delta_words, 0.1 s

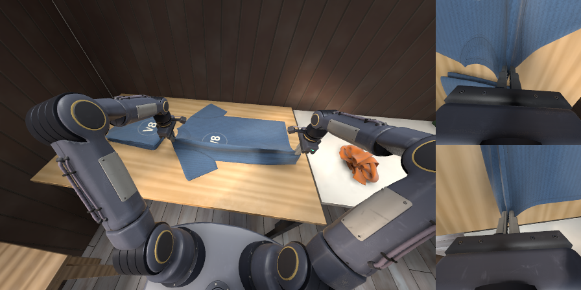R 386 559 427, 2 99 12, 13 -12 98, 4. L -235 561 514, 2 99 11, -14 12 -98, 5. Base. Head 8 50. Camera 656, 0 77 64, 100 0 0

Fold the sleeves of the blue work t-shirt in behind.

R right 3 up 28 away 14 tipaway 2 tipright 1 close 4 L right 2 up 29 away 15 tipaway 2 open 2 E499500
